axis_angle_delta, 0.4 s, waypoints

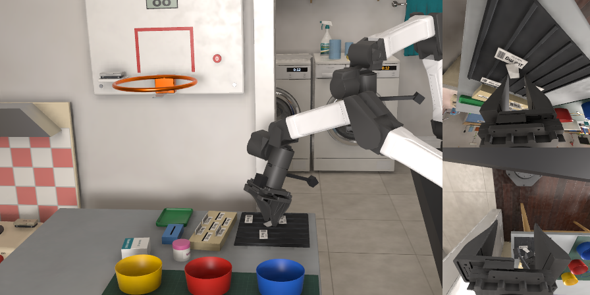R 268 -59 200, -4 -2 -100, -3 100 -2, 75. L 545 43 19, 31 21 -93, -71 69 -9, 32. Camera 335 1395 603, 23 -93 -27, -97 -24 -3

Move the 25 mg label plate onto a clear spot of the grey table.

right position: 0.0 0.0 0.0
left position: -0.1 0.0 0.1; rotation: 0.62 0.78 0.08 0.3; gripper: 0.9
